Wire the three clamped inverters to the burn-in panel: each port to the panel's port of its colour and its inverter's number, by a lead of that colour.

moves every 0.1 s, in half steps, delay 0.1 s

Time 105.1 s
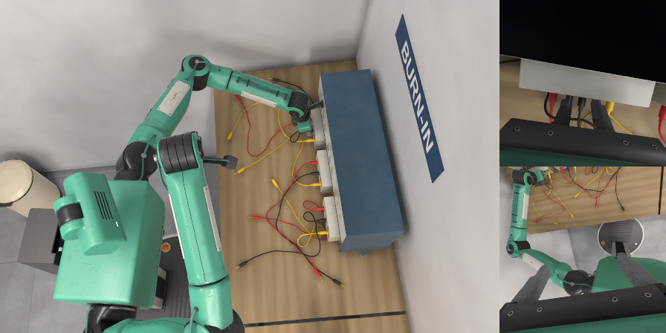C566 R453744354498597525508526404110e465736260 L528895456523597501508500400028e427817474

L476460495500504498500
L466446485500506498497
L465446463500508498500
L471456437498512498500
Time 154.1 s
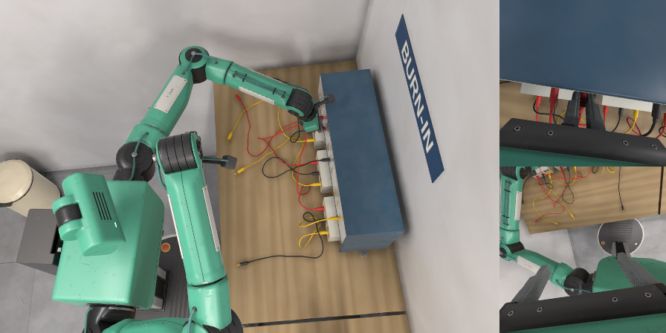C566 R453744354498597525508526404110e465736260 L537865442540591503508500400011e429806474

L493496497
hold
hold
L495496497500500500517
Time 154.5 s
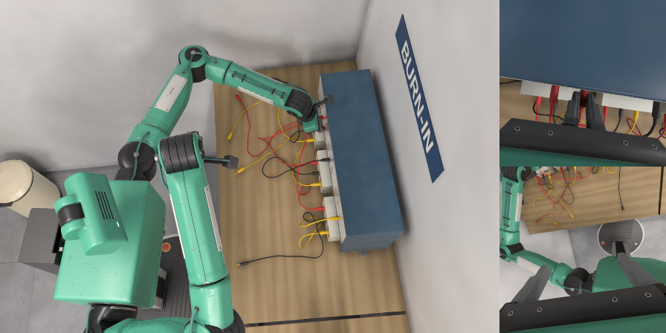C566 R453744354498597525508526404110e465736260 L537865442541591503508500400011e429806475

hold
hold
hold
L498496498
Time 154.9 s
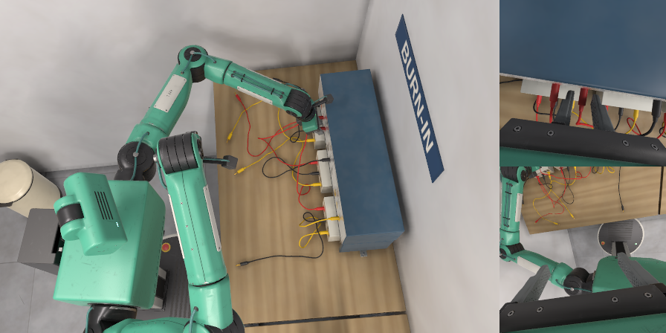C566 R452744354498597526508526404110e465736260 L537865442541591503508500400028e428806475

L495490497
L489480498498496500497
L475466499493484504500
L460458505488468509497
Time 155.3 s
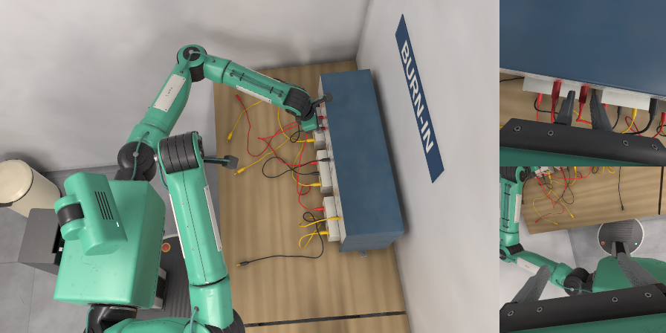C566 R453744354498597525508526404110e465736260 L534861442540592503513498401025e427805475

L449464526483446516500
L446478549478430521500
L452494577478422521500
L456506596482422520500
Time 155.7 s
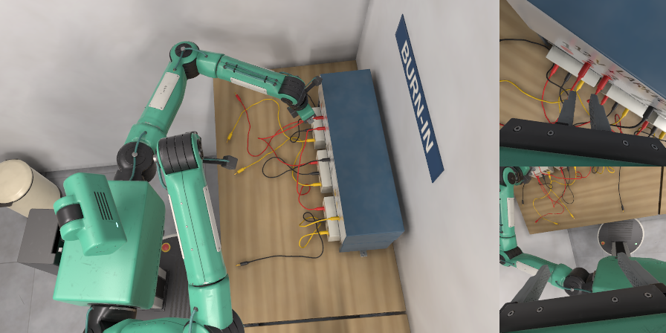C566 R452744354498597526508526404110e465736260 L524856453525597505559489420022e421803477

L458510602486420522500e489490505
L456510604490418521500
L458508602496418519500
L456512604500418518500
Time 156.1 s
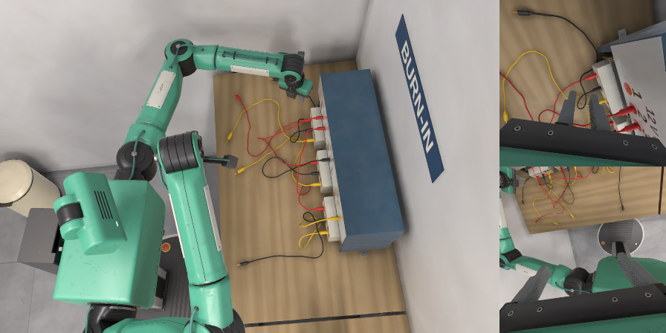C566 R453744354498597526508526404110e465736259 L515859475506600507595496470022e419802478

L458510604504418518500
L458510604506418517500
L460512602510418518500
L461516599514420517500
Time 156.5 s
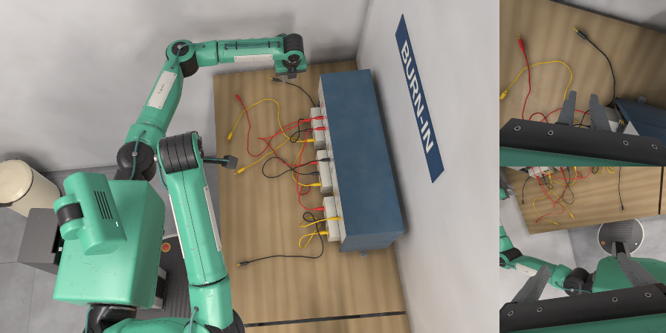C566 R453744354498597525508526404110e465736259 L506862498488599508595509531022e421803477

L465532588520420516500
L468552575524420517500
L473572560526424517500e566526473
L480586546528428514500
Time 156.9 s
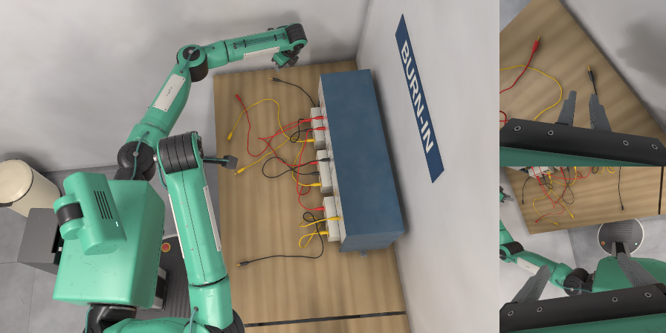C566 R453744354498597525508526404110e465736259 L499873516469594510558510581022e431807474

L487584532525444511500
L490576521520462508500
L492554510511482504500
L496530501
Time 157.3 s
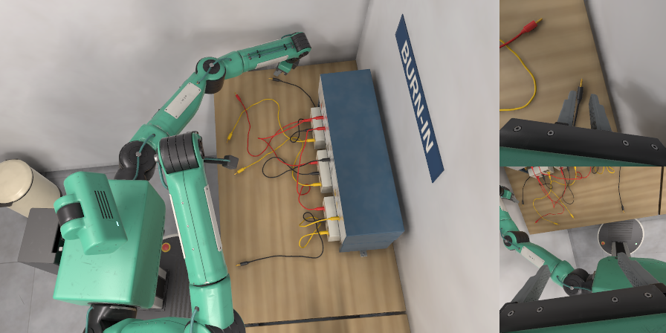C566 R453744354498597525508526404110e465736259 L497889521459591512530501595022e442816467

L497512497
hold
hold
hold
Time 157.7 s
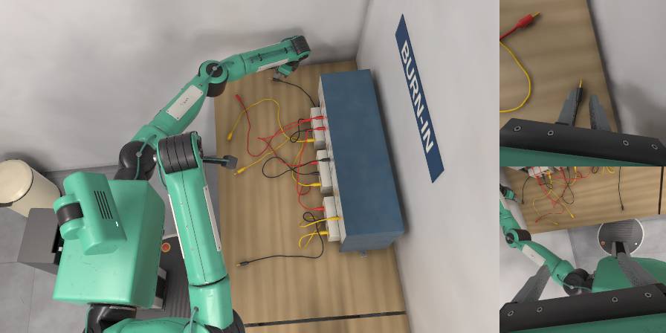C566 R452744354498597526508526404110e465736259 L497891521460591512530501595022e443817466

hold
L493510495502498500500
L490524494
L488536494
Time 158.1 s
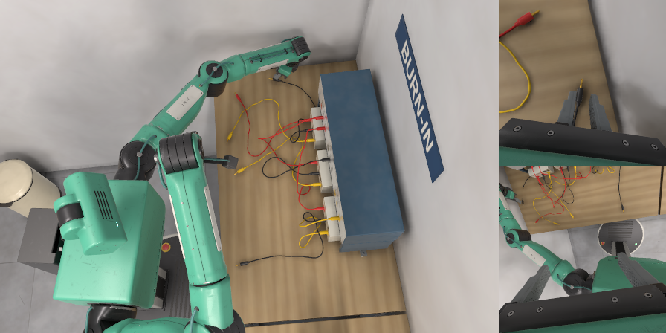C566 R453744354498597525508526404110e465736259 L496894521460591513530500596022e442818466

L490542494500498498500
L495532495
L497516495500500500478
L497504497
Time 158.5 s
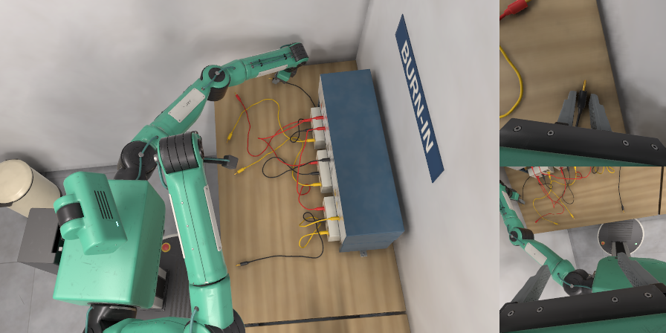C566 R453744354498597525508526404110e465736259 L496901521460591512529500596012e444821465

hold
hold
L498500498
L498492498
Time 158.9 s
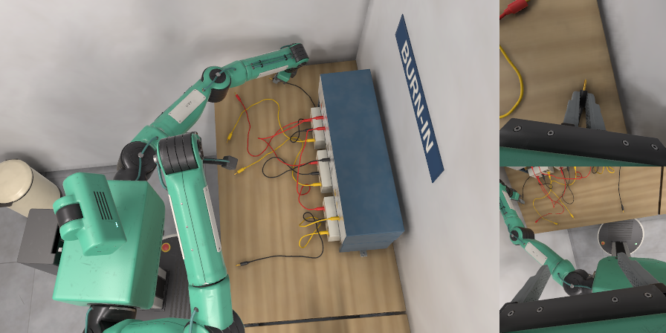C566 R452744354498597526508526404110e465736260 L496901520460591512529500596011e444822464

L497480497500504498500
L499452488493516495500
L501422477486530493500e453452537
L505398466479550490500e439442540
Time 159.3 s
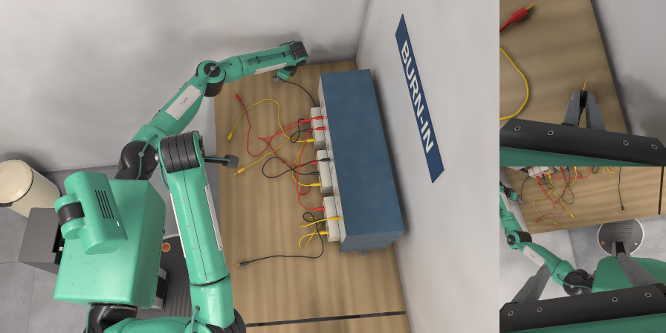C566 R453744354498597525508525404110e465736259 L496893519464592512541504591011e436815470

L507388457475564487500e430446536
L509384451474572485500e437454531
L512388444478574484500
L517412430482574486500
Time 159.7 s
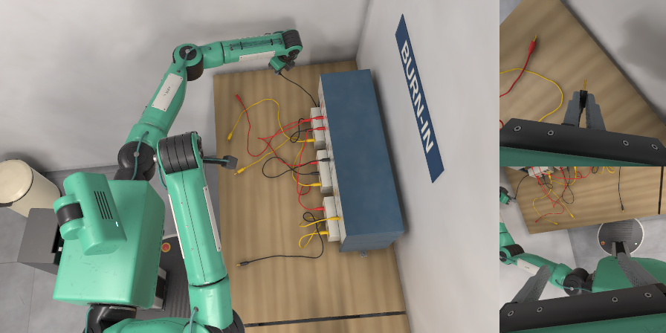C566 R452744354498597525508526404110e465736259 L499869508480597511581510558011e420804478

L521436413484576485500
L525464394486576485500
L528482381490576484500
L529492376494576485500
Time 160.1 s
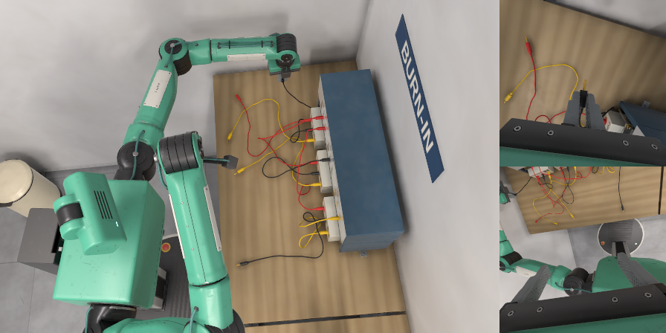C566 R453744354498597525508526404110e465736259 L504860487497600508600503504011e413802480

L531494374498578484500
L530494372502578483500
L531494374504576481500
L529494374506576482500
